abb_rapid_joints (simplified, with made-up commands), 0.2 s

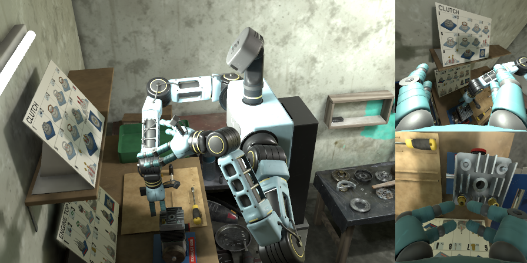R joints 94 8 -116 93 95 -65 -9, 399 21 208, -4 0 -100, -1 100 0, 16, tips 19 -16 109, 19 16 109, -19 15 109, -19 -15 109. L joints 12 70 40 143 -80 69 -58, 385 204 639, 74 -59 -32, -54 -81 23, 112, tips 19 66 131, 19 -66 131, -19 -66 131, -19 66 131. Torso joints 865. Base. Camera 399 1167 1305, -11 -83 -55, -99 16 -3
T_ROB_R: MoveAbsJ [93.6,8.1,-115.8,92.7,95.3,-65.0,-8.6], v10, fine, tool0;
T_ROB_R: g_MoveTo 16.4;
T_ROB_R: Set_thumb [18.6,-16.3,109.3];
T_ROB_R: Set_index [18.6,16.3,109.2];
T_ROB_R: Set_middle [-18.6,15.4,108.5];
T_ROB_R: Set_ring [-18.6,-15.3,108.6];
T_ROB_L: MoveAbsJ [11.9,69.7,40.1,143.4,-79.9,68.5,-57.7], v10, fine, tool0;
T_ROB_L: g_MoveTo 111.7;
T_ROB_L: Set_thumb [18.6,66.1,131.0];
T_ROB_L: Set_index [18.6,-66.2,131.0];
T_ROB_L: Set_middle [-18.6,-66.2,131.0];
T_ROB_L: Set_ring [-18.6,66.2,131.0];
Set_torso [865.1];
Set_base [0.0,0.0,0.0];

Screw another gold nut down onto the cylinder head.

T_ROB_R: MoveAbsJ [94.6,8.6,-114.5,95.4,93.5,-66.1,-28.1], v60, fine, tool0;
T_ROB_R: g_MoveTo 15.6;
T_ROB_R: Set_thumb [18.6,-16.2,109.4];
T_ROB_R: Set_index [18.6,16.3,109.4];
T_ROB_R: Set_middle [-18.6,15.1,108.2];
T_ROB_R: Set_ring [-18.6,-15.2,108.4];
T_ROB_L: MoveAbsJ [11.9,69.6,40.1,143.4,-80.0,68.6,-57.7], v10, fine, tool0;
Set_base [-0.2,0.0,0.0];
